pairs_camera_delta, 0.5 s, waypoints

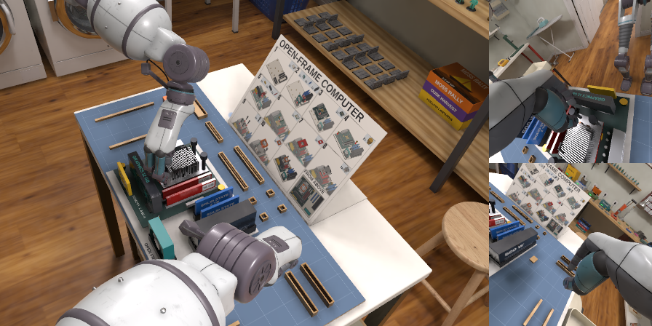R 40 207 816, -8 66 75, 73 -47 49, 8, tips 21 38 153, 23 79 155, 8 55 93. L -193 7 1065, -8 66 75, 25 -72 65, 24, tips 21 -36 153, 34 -80 155, 9 -81 154. Camera 926, 8 -66 -75

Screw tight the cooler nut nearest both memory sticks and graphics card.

R: position x=+0 y=+0 z=+0 grip=-1 thumb thumb_x=+0 thumb_y=+0 thumb_z=+0 index index_x=-1 index_y=+0 index_z=+0 middle middle_x=+0 middle_y=+0 middle_z=+0 | L: position x=-1 y=-1 z=+1 rotation rx=+2.8 ry=-21.9 rz=-25.0 grip=-1 thumb thumb_x=+1 thumb_y=+0 thumb_z=+0 middle middle_x=+0 middle_y=+0 middle_z=+0
